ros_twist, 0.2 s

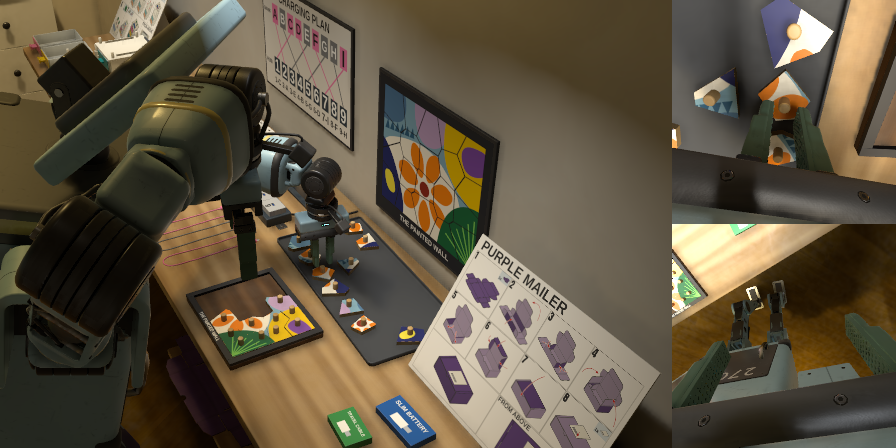R 256 -201 1294, 0 0 -100, 0 -100 0, 110. L 475 351 849, 0 0 -100, -99 -10 0, 21. Base. Camera 188 -1056 1873, 19 82 -54, 97 -22 0

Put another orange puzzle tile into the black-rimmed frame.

right_twist: {linear: {x: 0.000, y: 0.000, z: 0.000}, angular: {x: 0.00, y: 0.00, z: 0.00}}
right_gripper: {position: 0.110}
left_twist: {linear: {x: 0.001, y: 0.000, z: -0.054}, angular: {x: 0.00, y: 0.00, z: 0.00}}
left_gripper: {position: 0.021}
cmd_vel: {linear: {x: 0.000, y: 0.000}, angular: {z: 0.00}}
